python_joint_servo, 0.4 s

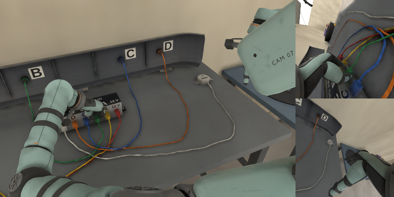R joints 129 65 -90 123 -132 118 -106, 447 -153 254, 0 0 -100, 84 -54 0, 81, tips 13 -10 103, 18 89 104, 3 90 105. L joints 49 54 -19 76 114 -87 -50, 601 311 43, 34 4 -94, -13 99 0, 4, tips 16 -28 104, 13 -52 105, 5 -38 53. Torso joints 211. Camera -77 255 619, 78 -16 -60, -21 -98 -2
right.servo_j([2.243, 1.140, -1.568, 2.146, -2.299, 2.056, -1.856])
right.gripper.move(0.081)
right.move_thumb(0.013, -0.010, 0.103)
right.move_index(0.018, 0.089, 0.104)
right.move_middle(0.003, 0.090, 0.105)
left.servo_j([0.851, 0.946, -0.335, 1.333, 1.994, -1.525, -0.878])
left.gripper.move(0.004)
left.move_thumb(0.016, -0.028, 0.104)
left.move_index(0.013, -0.052, 0.105)
left.move_middle(0.005, -0.038, 0.053)
torso.move(0.211)

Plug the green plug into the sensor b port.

right.servo_j([2.245, 1.141, -1.568, 2.149, -2.298, 2.057, -1.855])
left.servo_j([0.840, 0.953, -0.333, 1.363, 1.985, -1.514, -0.861])
left.gripper.move(0.000)
left.move_thumb(0.014, -0.033, 0.103)
left.move_index(0.014, -0.047, 0.104)
left.move_middle(0.005, -0.037, 0.053)
